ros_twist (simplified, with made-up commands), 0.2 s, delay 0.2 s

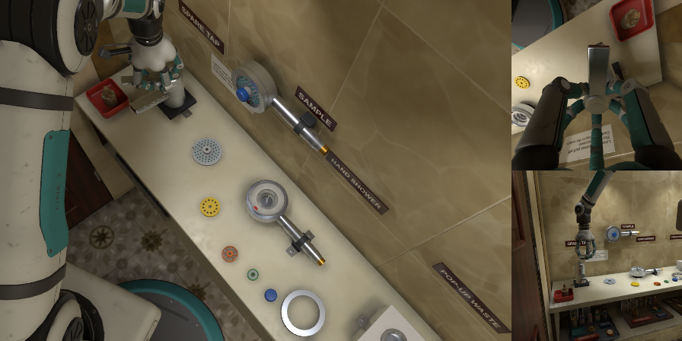R 633 185 191, 0 0 -100, 97 -23 0, 38, tips 0 -26 146, 25 -8 146, 16 22 146, -16 22 147, -25 -9 146. Camera 140 -204 1073, 39 8 -92, 41 -91 10

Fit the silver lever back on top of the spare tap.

twist: {linear: {x: 0.084, y: 0.007, z: -0.045}, angular: {x: 0.00, y: 0.01, z: 0.59}}
gripper: {position: 0.023}
thumb: {thumb_x: 0.000, thumb_y: 0.000, thumb_z: 0.000}
index: {index_x: 0.000, index_y: 0.000, index_z: 0.000}
middle: {middle_x: 0.000, middle_y: 0.000, middle_z: 0.000}
ring: {ring_x: 0.000, ring_y: 0.000, ring_z: 0.000}
little: {little_x: 0.000, little_y: 0.000, little_z: 0.000}
